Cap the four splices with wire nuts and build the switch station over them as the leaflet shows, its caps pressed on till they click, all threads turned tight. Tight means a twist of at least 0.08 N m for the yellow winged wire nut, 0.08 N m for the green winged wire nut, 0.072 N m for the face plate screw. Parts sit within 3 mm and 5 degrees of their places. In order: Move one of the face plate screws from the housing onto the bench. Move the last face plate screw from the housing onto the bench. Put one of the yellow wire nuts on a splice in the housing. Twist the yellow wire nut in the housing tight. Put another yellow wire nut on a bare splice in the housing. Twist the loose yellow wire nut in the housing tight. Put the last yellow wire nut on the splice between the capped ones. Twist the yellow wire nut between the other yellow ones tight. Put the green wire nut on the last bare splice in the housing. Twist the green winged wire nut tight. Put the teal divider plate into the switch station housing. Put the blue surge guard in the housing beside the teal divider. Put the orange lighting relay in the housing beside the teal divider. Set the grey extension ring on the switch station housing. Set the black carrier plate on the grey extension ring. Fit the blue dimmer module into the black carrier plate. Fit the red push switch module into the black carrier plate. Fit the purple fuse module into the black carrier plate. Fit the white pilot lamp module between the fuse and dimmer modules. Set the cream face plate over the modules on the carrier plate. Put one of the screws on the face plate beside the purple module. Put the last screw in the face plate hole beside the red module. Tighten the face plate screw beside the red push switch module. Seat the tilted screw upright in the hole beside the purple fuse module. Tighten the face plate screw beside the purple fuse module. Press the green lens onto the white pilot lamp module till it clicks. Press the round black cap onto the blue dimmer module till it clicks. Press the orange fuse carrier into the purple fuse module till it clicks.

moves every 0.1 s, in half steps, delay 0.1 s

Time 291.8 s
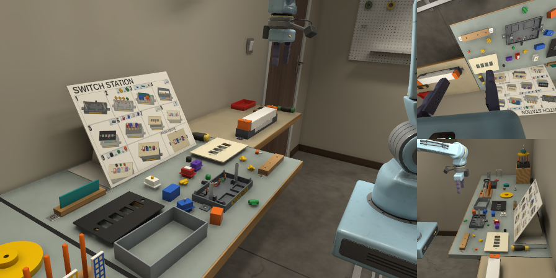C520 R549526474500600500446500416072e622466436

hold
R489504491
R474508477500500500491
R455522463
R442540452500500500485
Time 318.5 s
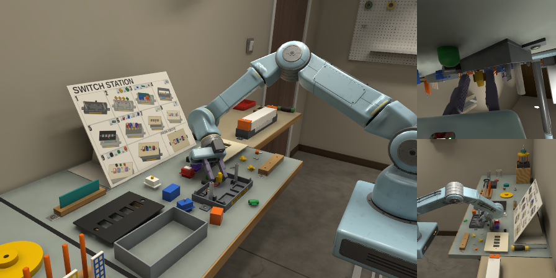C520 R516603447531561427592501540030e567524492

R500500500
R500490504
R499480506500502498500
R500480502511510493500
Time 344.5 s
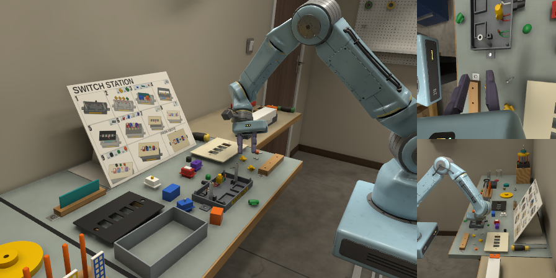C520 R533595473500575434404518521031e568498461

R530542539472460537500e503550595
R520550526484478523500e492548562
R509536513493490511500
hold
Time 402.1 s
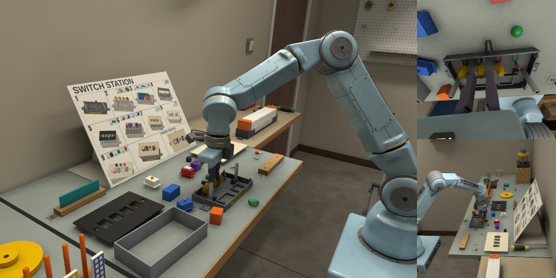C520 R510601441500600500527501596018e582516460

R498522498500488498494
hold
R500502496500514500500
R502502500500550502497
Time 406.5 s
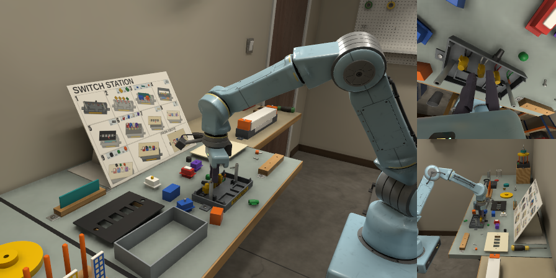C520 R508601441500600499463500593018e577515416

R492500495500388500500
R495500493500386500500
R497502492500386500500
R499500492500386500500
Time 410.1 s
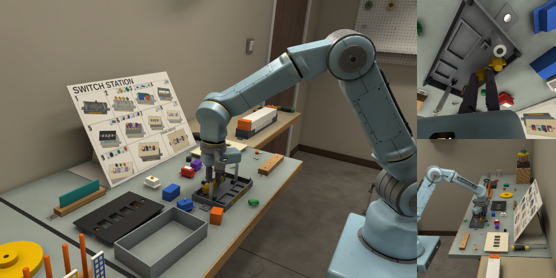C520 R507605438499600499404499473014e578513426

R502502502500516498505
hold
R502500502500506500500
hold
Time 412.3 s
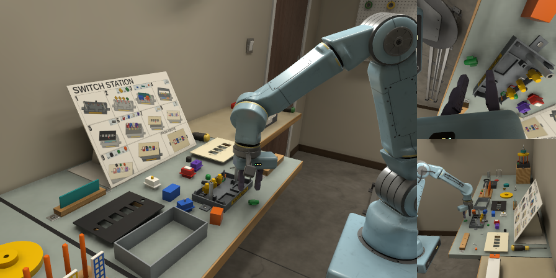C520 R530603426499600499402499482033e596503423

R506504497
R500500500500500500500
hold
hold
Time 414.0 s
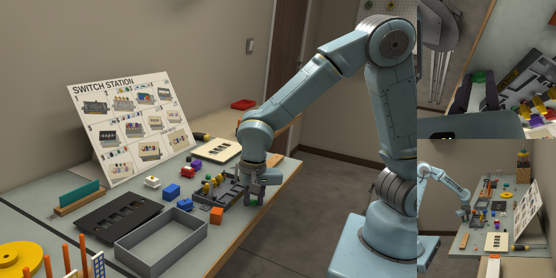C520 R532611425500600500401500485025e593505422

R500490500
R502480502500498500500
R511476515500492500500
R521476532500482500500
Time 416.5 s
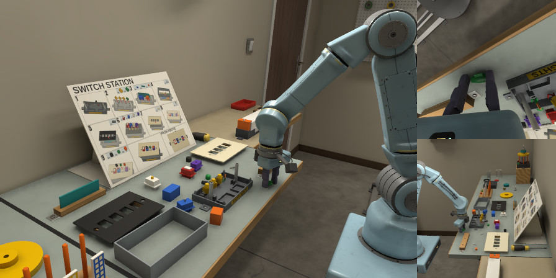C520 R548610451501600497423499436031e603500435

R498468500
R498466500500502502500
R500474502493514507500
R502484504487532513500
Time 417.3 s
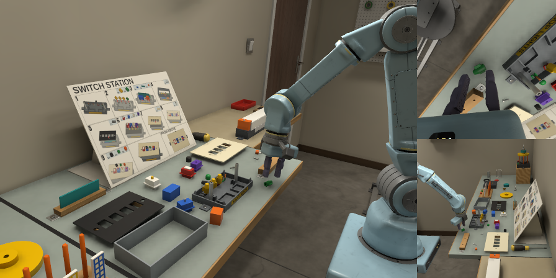C520 R548603452481596481406477474031e613498438

R499498506454562516500
R499498506451562511500
R499498508447560509500
R499498508443554506500
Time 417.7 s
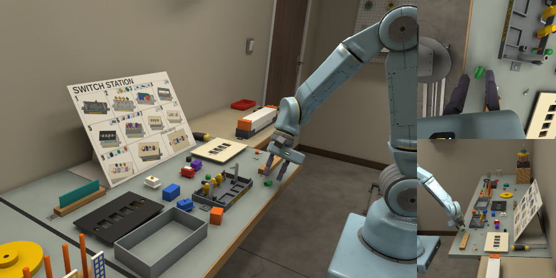C520 R548602454459584464410468529031e613498442

R501500508439552504500
R501500508440546502500e462516534
R501504508448536501500
R501508508460526500500
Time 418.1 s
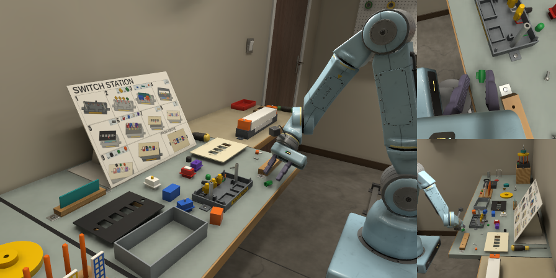C520 R548602456441563450429489570031e606501449

R502506504478514500500
hold
R500500498
hold
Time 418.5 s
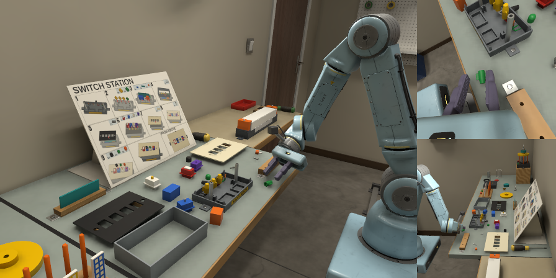C520 R549603456436556447436500576031e603502452

hold
R496510498493498493500
R492522495485498488500
R488528495483498486500
R491524493485498486500
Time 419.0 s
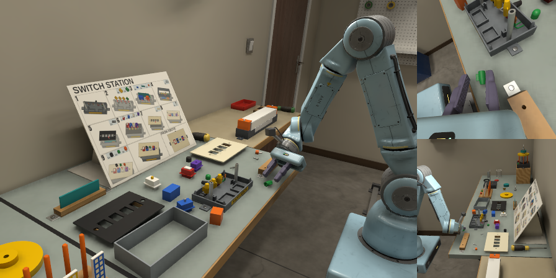C520 R547606456440555442435508576031e598505455

R495514493491500491500
R501504494496500498469
hold
hold
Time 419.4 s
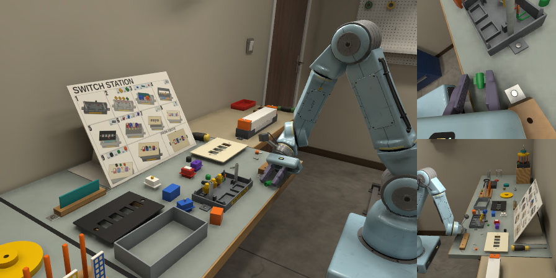C520 R547609454443555439435516574024e596507456

hold
hold
hold
R500498500
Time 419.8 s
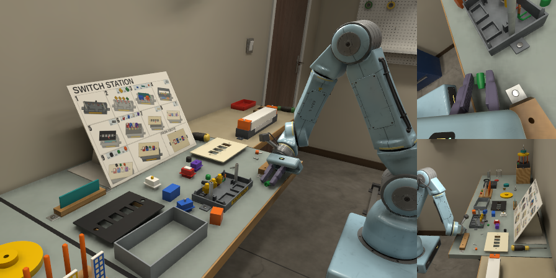C520 R547609454443555439435516574023e596507456

R500490500
R500478500
R500458500
R498440500502498500500
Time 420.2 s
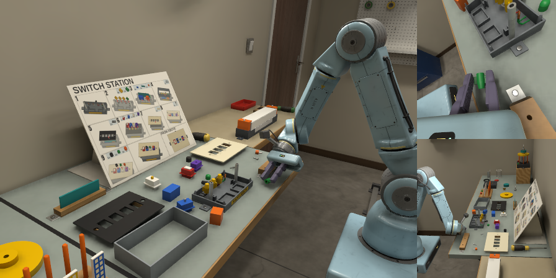C520 R547604454443555439435516574023e600504453

R496420500508492505500
R490406501515482514500
R486408501528466523500
R482418500539452530500
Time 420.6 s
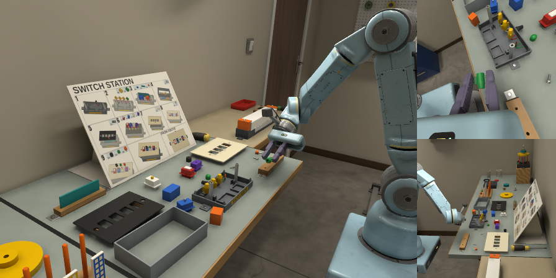C520 R545585454447557438424501565023e613498445

R482432498541446536500
R482446500540442538500
R482462500538442538500
R482468500538440538500
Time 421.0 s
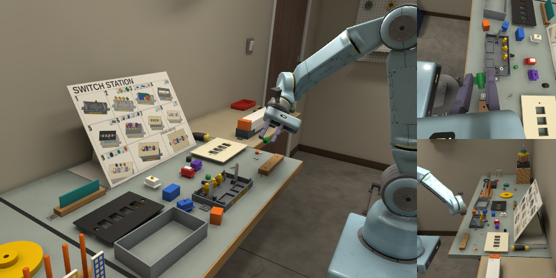C520 R541573454457564436410463523023e617497443

R482474500534438538500
R482480500532438537500
R482484500530438539500
R484484500528436539500
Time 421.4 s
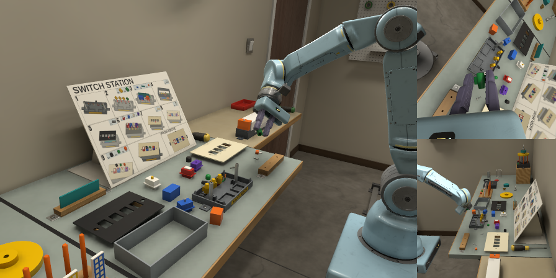C520 R537568454468569435427439471023e614498444

R484490500526436539500
R484492500524434539500
R484494500522434538500
R484498500518434538500
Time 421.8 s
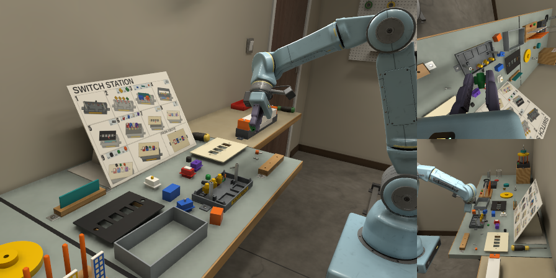C520 R534566455480574435471432432023e609500447

R486502501516432538500
R484504500514430540500
R484506500512430539500
R484508500510430537500
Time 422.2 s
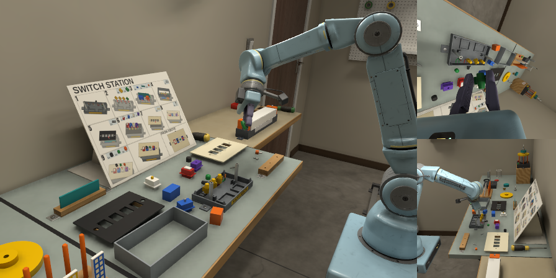C520 R530566455492576436528440425023e604502451

R484510500508430537500
R484514502504430537500
R484520502502428536500
R482524502500428536500
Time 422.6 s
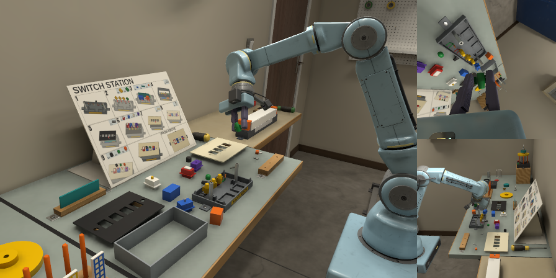C520 R527570455504578438577458452023e597506457

R484528500498428536500
R484534500496428536500
R482546500492430535500e463532529
R482560500491430533500e459536530
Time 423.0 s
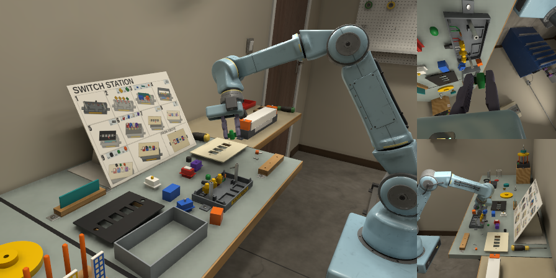C520 R523577455515579441598482502023e590512463

R482578502491440527500
R486592503492454521500
R492586501495474512500
R496566500
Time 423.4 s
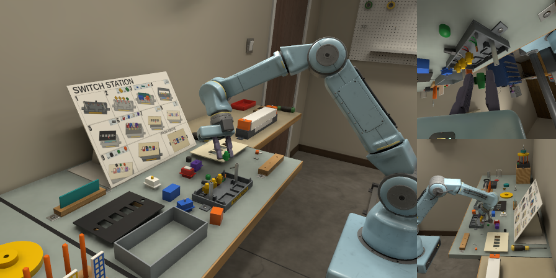C520 R520595455523579443593499536023e582521471

R498538500
R500514500
hold
hold
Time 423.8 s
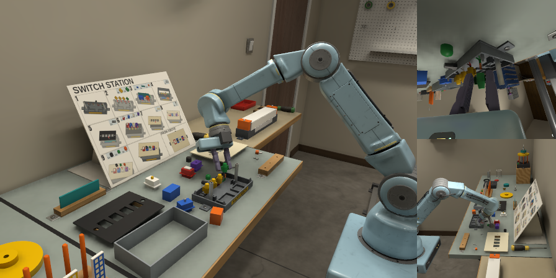C520 R520600455523579444593499536023e580522472

hold
R502506500506498505500
R504512500509498507500
R504514500506500505500
R502512500
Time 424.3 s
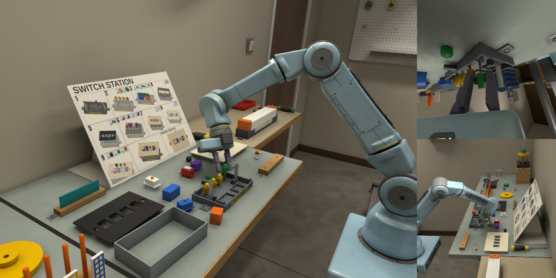C520 R520602455521582447593500537023e581521470

R500508500
hold
hold
hold
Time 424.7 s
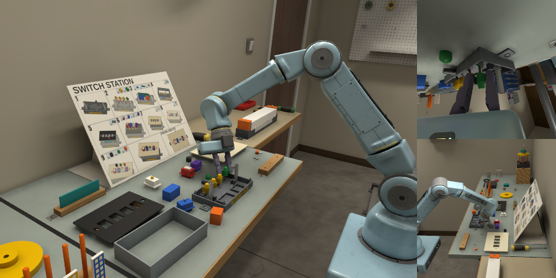C520 R520603455521582447593500537023e581521471

hold
R500506500
R500510500500500500510
R500508500500500500506
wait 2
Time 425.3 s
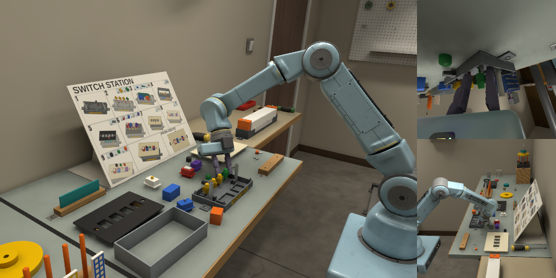C520 R520605455521582447593500537029e580522471

R500498502
R500490504
R502478504502502500500
R502468502505512494500
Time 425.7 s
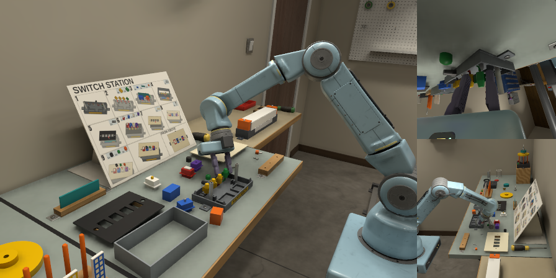C520 R520602456520582447593500536029e581521471

R500464500510526485500
R498470500516544476500
R498478500521560468489
R498486500524568464500
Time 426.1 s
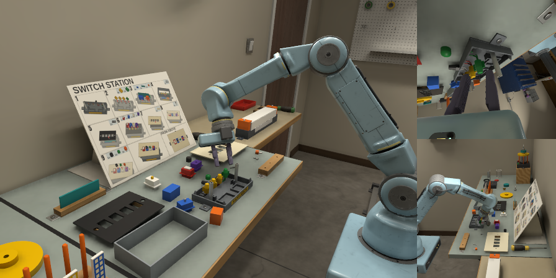C520 R520596456519585450598481505027e583517465

R498490500524568464500
R500492500523570466500e498486458
R500492500523572468500
R498494498521572468500
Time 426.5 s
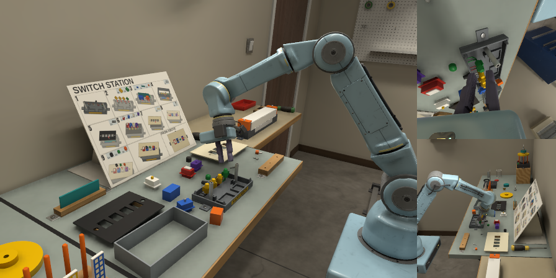C520 R520594456516588456579461452018e583514456

R498494500521572470500
R498496500521572470500
R500496500521574472500
R498498500521574472500
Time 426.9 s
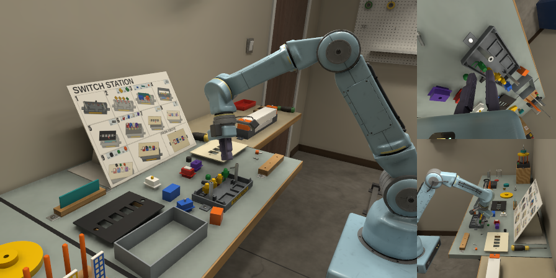C520 R520593456514591462531459414018e583512450

R500498500521574474500
R498498500518576476500
R498498500518578478500
R498500500518578478500
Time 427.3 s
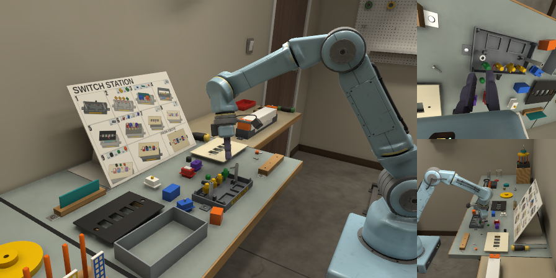C520 R519592456511594468472472408018e583511443

R500500500516578477500e497498466
R500500500516578479500
R498500500518578482500
R498500500516578483500
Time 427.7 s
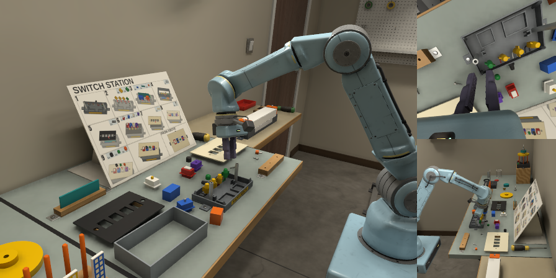C520 R519593456509596475422491438018e582510437

R498500500516578483500
R500502500516580485500
R500502500513580487500
R500502500513580489500
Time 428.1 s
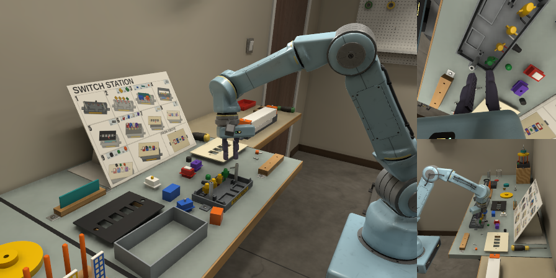C520 R519593456506598481400505492018e582510430

R498502500513580489500e492504463
R498504500513580489500
R498506500513582491500
R498506500511580495500
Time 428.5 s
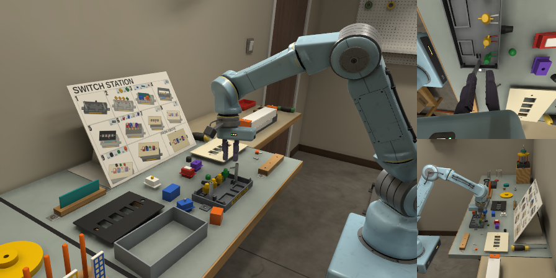C520 R519594456504599488414510551018e581511422

R500504500511580495500
R500506500511582495500
R498508500510582497500
R498510500510582499500e485522450
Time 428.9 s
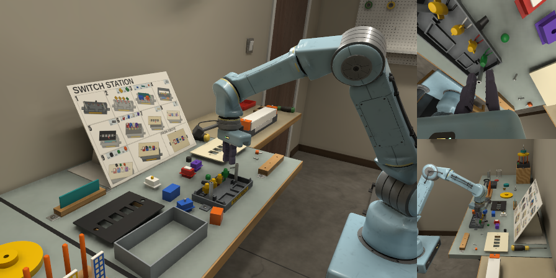C520 R519595456501600494459506591018e579514414

R498514500508578501500
R498522498506562501500
R500526500506544501500
R500518500504524500500
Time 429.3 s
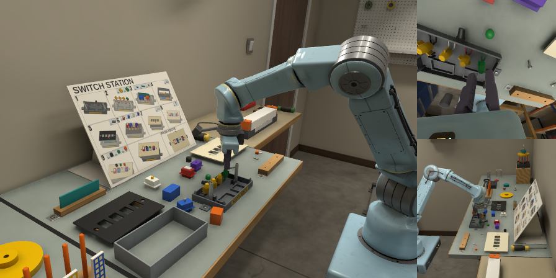C520 R518599456499600499505501600018e575519405

hold
hold
hold
hold
R496500500500460500500
